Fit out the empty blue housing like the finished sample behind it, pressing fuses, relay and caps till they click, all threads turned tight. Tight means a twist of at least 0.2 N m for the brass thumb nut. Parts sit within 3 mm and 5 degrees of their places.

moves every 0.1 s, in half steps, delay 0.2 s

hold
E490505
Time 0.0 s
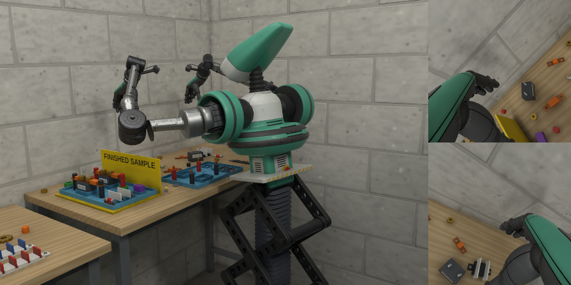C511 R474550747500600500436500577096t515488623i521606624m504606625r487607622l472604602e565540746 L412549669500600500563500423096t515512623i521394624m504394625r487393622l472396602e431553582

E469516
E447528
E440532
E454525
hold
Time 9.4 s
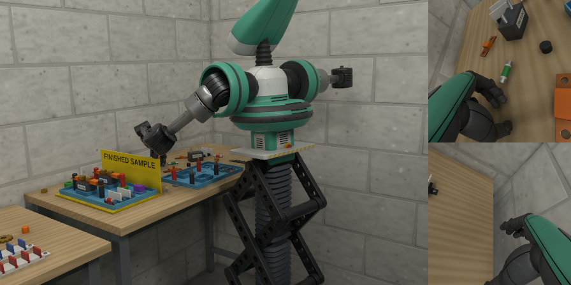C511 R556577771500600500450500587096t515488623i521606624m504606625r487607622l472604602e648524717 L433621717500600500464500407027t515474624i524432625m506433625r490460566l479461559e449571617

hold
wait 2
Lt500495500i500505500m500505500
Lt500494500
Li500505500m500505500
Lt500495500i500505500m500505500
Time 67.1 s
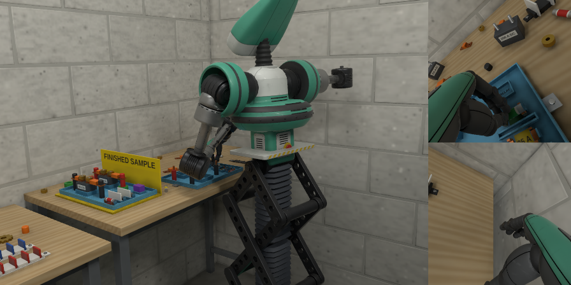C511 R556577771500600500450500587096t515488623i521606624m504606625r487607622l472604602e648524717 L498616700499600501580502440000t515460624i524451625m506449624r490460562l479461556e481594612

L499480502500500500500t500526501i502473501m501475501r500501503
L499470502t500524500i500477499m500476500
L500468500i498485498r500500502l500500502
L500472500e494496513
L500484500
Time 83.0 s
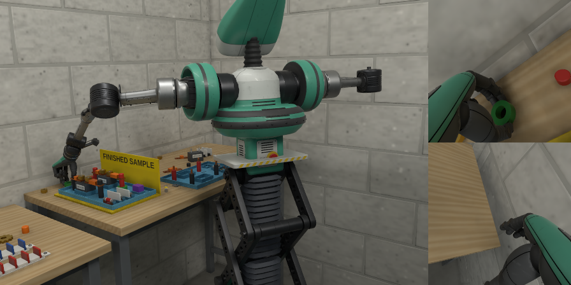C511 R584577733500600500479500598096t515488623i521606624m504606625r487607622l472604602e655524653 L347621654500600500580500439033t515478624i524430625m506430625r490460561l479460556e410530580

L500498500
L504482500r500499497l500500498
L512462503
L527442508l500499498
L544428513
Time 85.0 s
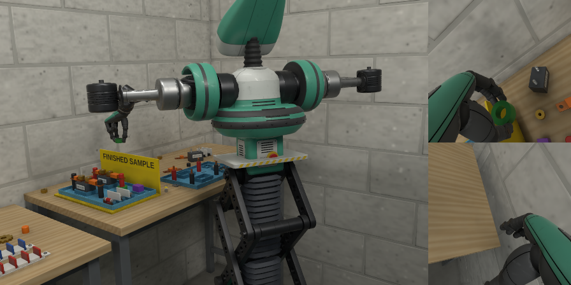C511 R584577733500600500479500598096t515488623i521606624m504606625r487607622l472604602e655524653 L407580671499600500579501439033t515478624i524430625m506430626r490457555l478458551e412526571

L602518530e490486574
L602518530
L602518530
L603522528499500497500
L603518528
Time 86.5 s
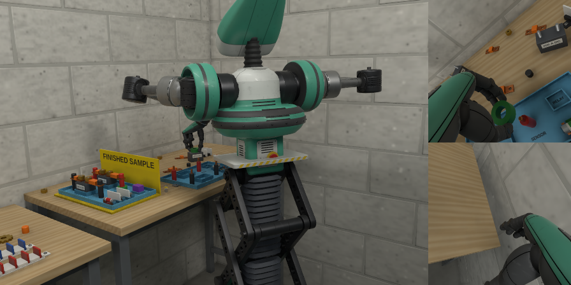C511 R584577733500600500479500598096t515488623i521606624m504606625r487607622l472604602e655524653 L479598692500600500579500439033t515478624i524430625m506430626r490457555l478458551e428527636

hold
hold
hold
L498502499
L498508499
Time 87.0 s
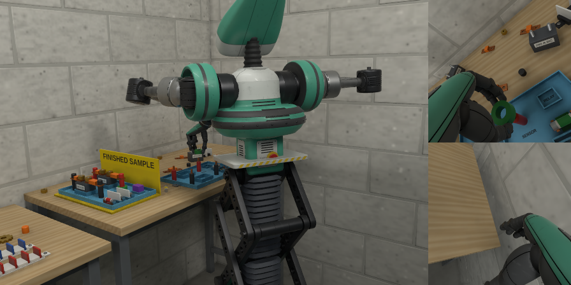C511 R584577733500600500479500598096t515488623i521606624m504606625r487607622l472604602e655524653 L481598692500600500579500439033t515478624i524430625m506430626r490457555l478458551e429528637

L498510499501500503500
L498510499
L498508499
L498510499
L498510499
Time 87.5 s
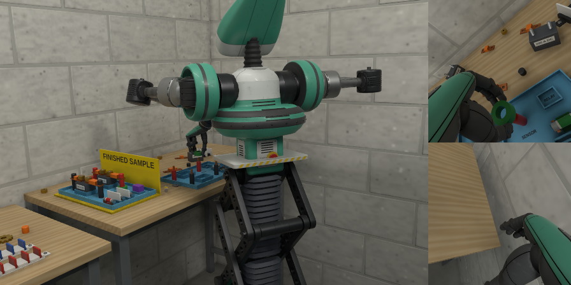C511 R584577733500600500479500598096t515488623i521606624m504606625r487607622l472604602e655524653 L481601692499600501579502439033t515478624i524430625m506430626r490457555l478458551e429529637

L499510497501500503500
L499508497
L500510500
L500510500
L500510500
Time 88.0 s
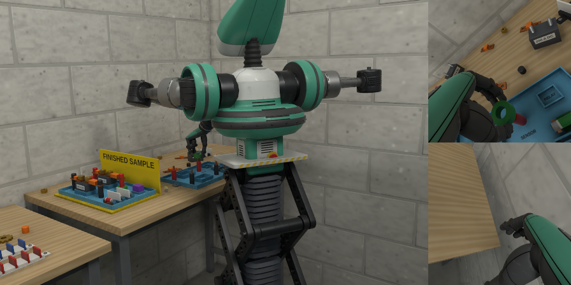C511 R584577733500600500479500598096t515488623i521606624m504606625r487607622l472604602e655524653 L480604692498600501579503439033t515478624i524430625m506430626r490457555l478458551e429530637

L500510500
L500510500
L501510498
L501510498
L500508500
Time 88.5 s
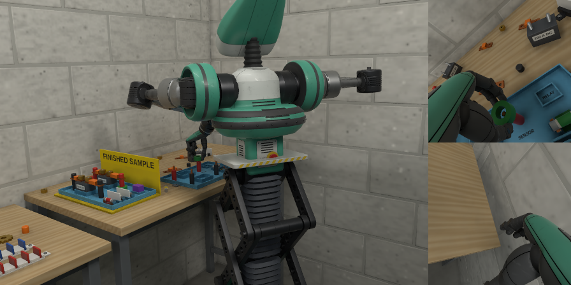C511 R584577733500600500479500598096t515488623i521606624m504606625r487607622l472604602e655524653 L480607692498600501579503439033t515478624i524430625m506430626r490457555l478458551e430532637

L500506500
L500506500e503496503
L500506500
L498508499
L498512499
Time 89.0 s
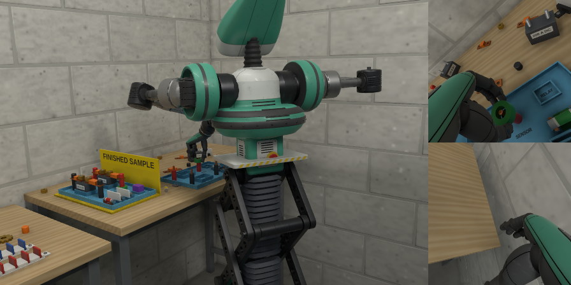C511 R584577733500600500479500598096t515488623i521606624m504606625r487607622l472604602e655524653 L480608692498600502579503439033t515478624i524431625m506430626r490457555l478458551e430532638

L498512499
L498510499
L498510499
L498512499
L498512499
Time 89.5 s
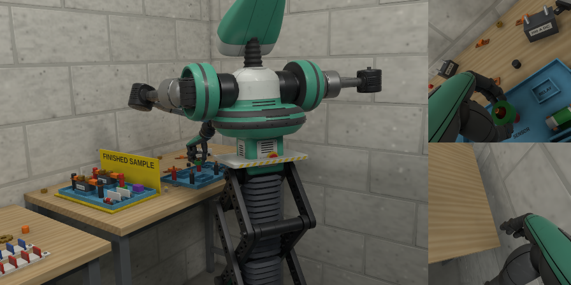C511 R584577733500600500479500598096t515488623i521606624m504606625r487607622l472604602e655524653 L480611692498600501579503439033t515478624i524431625m506431625r490457555l478458551e431533638

L498512499
L498512499
L498512499
L498512499
L498512499
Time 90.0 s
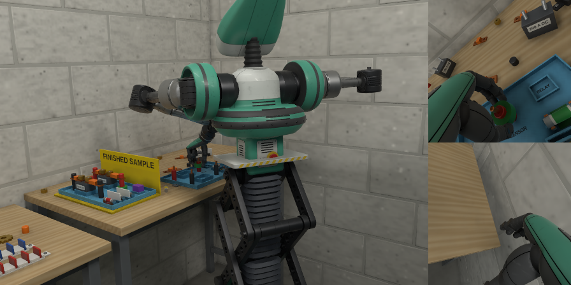C511 R584577733500600500479500598096t515488623i521606624m504606625r487607622l472604602e655524653 L480615692498600501579503439033t515478624i524431625m506431625r490457555l478458551e431535638

L498512499
L498512499
L498512499
L498512499
L498510499
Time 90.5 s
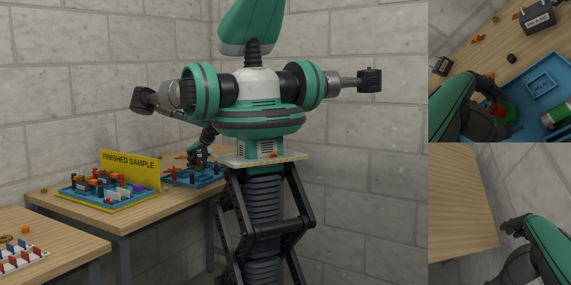C511 R584577733500600500479500598096t515488623i521606624m504606625r487607622l472604602e655524653 L480618692498600501579503439033t516478624i524431625m506431625r490457555l478458551e432537639

L498510499
L498508499
L500500500
L498500499
hold
hold
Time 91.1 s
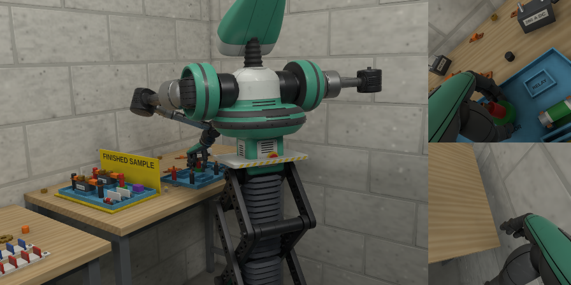C511 R584577733500600500479500598096t515488623i521606624m504606625r487607622l472604602e655524653 L480619692498600501579503439033t515478624i524431625m506431625r490457555l478458551e432538639

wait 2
Lt501486497
Lt500494499i500503499m500503499
Lt500501500i500499500m500499500
hold
Lt500501500i500498500m500498500
Lt500502500i500498500m500498500
Lt500503500i500497500m500496500
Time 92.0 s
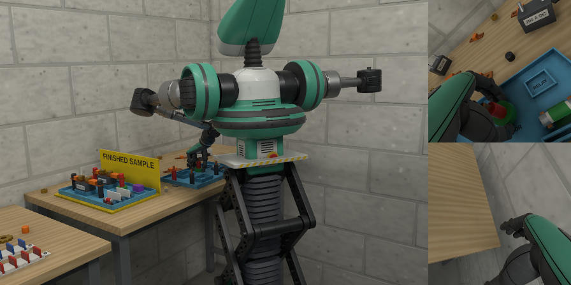C511 R584577733500600500479500598096t515488623i521606624m504606625r487607622l472604602e655524653 L480619692498600501579503439036t516480624i524429625m506429626r490457555l478458551e432538639

Lt499509500i500491500m500490500r500501502l500501503
Lt499513500i500489500m500489500r500502506
Lt499513500r500502504l501502506
Lt499510499r500501506
L500498500r500501505l500500503
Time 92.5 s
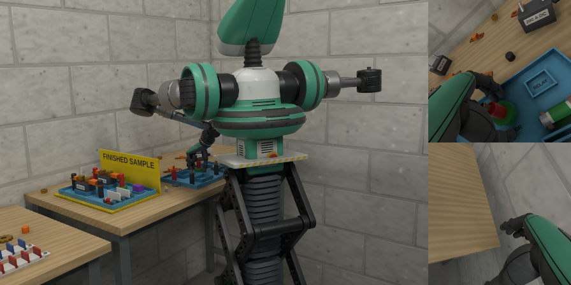C511 R584577733500600500479500598096t515488623i521606624m504606625r487607622l472604602e655524653 L480619692498600501579503439060t515492624i524418625m506418626r490459560l478460555e432538639

L500498500t500498500r500501505l500500502
Lt500494501r500500502
Lr500500501
L500496500l500501501
L500490500
